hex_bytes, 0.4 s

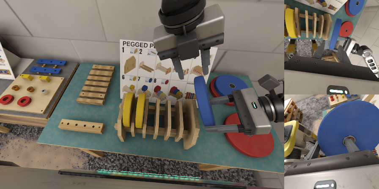R 195 343 155, -84 53 10, 14 3 99, 74. L 121 216 213, 42 91 -5, 90 -42 -10, 43. Base. Head 4 56. Camera 588, 0 83 56, 100 0 0

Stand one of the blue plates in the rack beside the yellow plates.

96C7F18A082292D7CD6C48008008008008008009C0800800800800800
